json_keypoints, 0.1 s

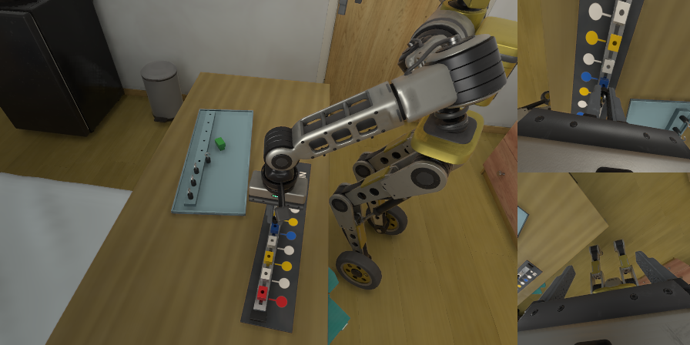R 341 -16 300, 0 0 -100, 0 -100 0, 110. L 168 637 67, 0 0 -100, 91 41 0, 12. Base. Camera -30 984 641, 39 -56 -73, -81 -59 1
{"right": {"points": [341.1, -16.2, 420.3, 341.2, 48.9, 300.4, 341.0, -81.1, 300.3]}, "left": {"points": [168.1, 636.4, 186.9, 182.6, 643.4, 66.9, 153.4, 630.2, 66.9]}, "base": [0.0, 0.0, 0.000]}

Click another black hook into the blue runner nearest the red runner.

{"left": {"points": [168.2, 636.2, 180.9, 177.1, 640.7, 60.9, 158.9, 632.5, 60.9]}}
